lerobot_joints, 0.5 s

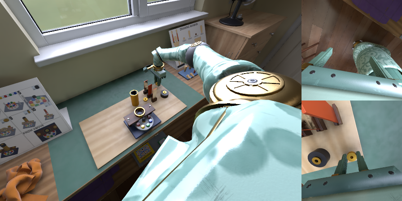R joints 76 60 -95 45 -100 75 -108, 484 -599 766, 0 0 -100, 94 -33 0, 27. L joints -19 6 8 122 47 -116 35, 244 297 673, 0 0 -100, 0 -100 0, 110. Torso joints 294. Base. Head -52 49. Camera 131 -62 1326, 40 -52 -76, -79 -61 0
{"right_j1.pos": 75.6, "right_j2.pos": 59.8, "right_j3.pos": -95.4, "right_j4.pos": 44.9, "right_j5.pos": -100.5, "right_j6.pos": 74.8, "right_j7.pos": -108.4, "right_grip.pos": 24, "left_j1.pos": -19.3, "left_j2.pos": 5.5, "left_j3.pos": 7.6, "left_j4.pos": 122.4, "left_j5.pos": 47.3, "left_j6.pos": -116.3, "left_j7.pos": 35.4, "left_grip.pos": 100, "t1.pos": 294.1, "forward.pos": 0.0, "left.pos": 0.0, "turn_left.pos": 0.0, "pan.pos": -52.5, "tilt.pos": 49.4}

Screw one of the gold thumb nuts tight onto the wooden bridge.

{"right_j1.pos": 89.6, "right_j2.pos": 75.4, "right_j3.pos": -98.4, "right_j4.pos": 79.9, "right_j5.pos": -114.0, "right_j6.pos": 85.5, "right_j7.pos": -115.1, "right_grip.pos": 14, "left_j1.pos": -19.3, "left_j2.pos": 5.5, "left_j3.pos": 7.6, "left_j4.pos": 122.3, "left_j5.pos": 47.3, "left_j6.pos": -116.3, "left_j7.pos": 35.4, "left_grip.pos": 100, "t1.pos": 294.2, "forward.pos": -0.1, "left.pos": -0.1, "turn_left.pos": 0.0, "pan.pos": -52.4, "tilt.pos": 49.4}
